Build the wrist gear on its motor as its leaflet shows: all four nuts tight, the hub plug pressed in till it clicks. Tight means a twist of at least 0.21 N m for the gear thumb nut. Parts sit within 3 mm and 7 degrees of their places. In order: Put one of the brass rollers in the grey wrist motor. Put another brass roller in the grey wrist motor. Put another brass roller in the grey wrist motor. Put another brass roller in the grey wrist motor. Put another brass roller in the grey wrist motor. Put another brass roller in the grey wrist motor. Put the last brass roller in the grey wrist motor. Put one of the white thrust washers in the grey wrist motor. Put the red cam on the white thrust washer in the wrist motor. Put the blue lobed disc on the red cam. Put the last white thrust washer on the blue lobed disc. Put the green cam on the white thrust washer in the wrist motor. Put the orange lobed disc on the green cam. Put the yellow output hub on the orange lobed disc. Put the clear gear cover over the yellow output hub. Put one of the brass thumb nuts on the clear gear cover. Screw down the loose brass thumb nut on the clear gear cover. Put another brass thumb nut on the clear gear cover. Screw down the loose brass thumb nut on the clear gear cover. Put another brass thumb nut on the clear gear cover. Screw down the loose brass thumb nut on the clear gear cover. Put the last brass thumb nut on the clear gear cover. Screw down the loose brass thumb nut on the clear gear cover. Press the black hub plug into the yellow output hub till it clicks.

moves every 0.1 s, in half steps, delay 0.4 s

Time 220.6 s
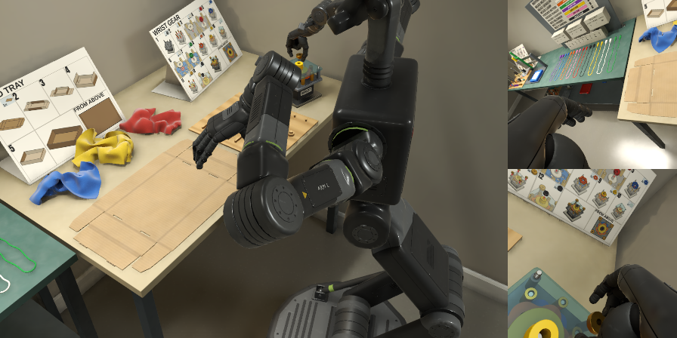C540 R536732696500600500425500566026t515518624i515575625m506543574r490540566l478539560e608653633 L483669466500600500600500507096t515512623i521394624m504394625r487393622l472396602e501640391

hold
hold
hold
hold
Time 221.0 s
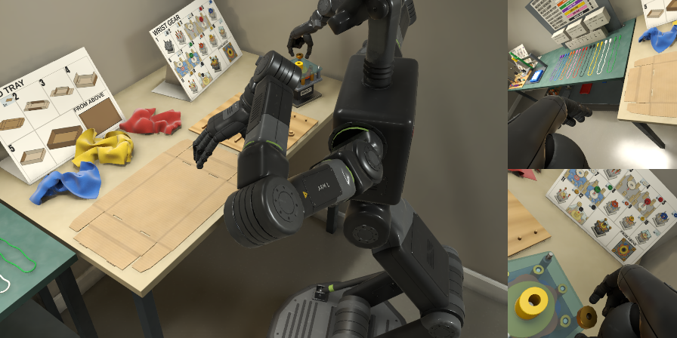C540 R538732699500600500406500535026t515518624i515575625m506543574r490540566l478539560e608663635 L483669466500600500600500507096t515512623i521394624m504394625r487393622l472396602e501640391

Rt500501500i500499500
R498498500t500507500i500493500
Rt500512500i500489500
Rt500511500i500488500
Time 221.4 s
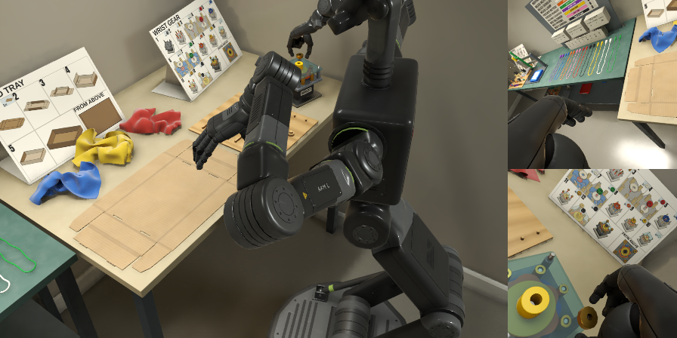C540 R538732699500600500406500535026t515518624i515575625m506543574r490540566l478539560e608663635 L483670466500600500600500507096t515512623i521394624m504394625r487393622l472396602e501640391

Rt500510500i500490500
Rt501506498i501493498m500500499r500500499l501500499
R498498498t502521492i503480491m500500497r500500497l501501498
Rt504534484i506467483l501500497
